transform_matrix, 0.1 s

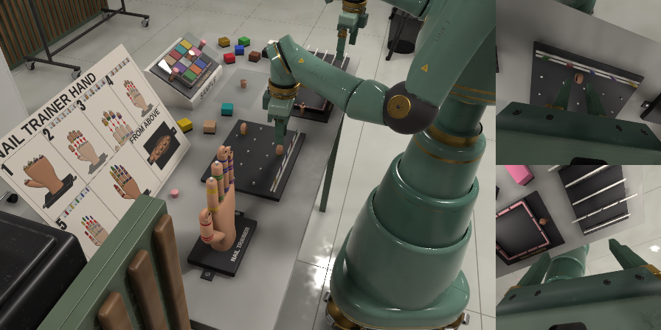R 366 -189 107, 0 0 -100, 0 -100 0, 110. L 367 271 71, -1 -1 -100, -24 97 0, 27. Base. Camera 46 1017 693, 36 -65 -67, -87 -49 1
right matrix: 1.000 0.000 0.000 0.366 0.000 -1.000 0.000 -0.189 0.000 0.000 -1.000 0.107; gripper: 0.110
left matrix: -0.970 -0.245 -0.010 0.367 -0.244 0.970 -0.005 0.271 0.011 -0.003 -1.000 0.071; gripper: 0.027
base: 0.000 0.000 0.000

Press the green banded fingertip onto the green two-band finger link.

left matrix: -0.968 -0.249 -0.007 0.366 -0.249 0.968 -0.007 0.271 0.009 -0.005 -1.000 0.071
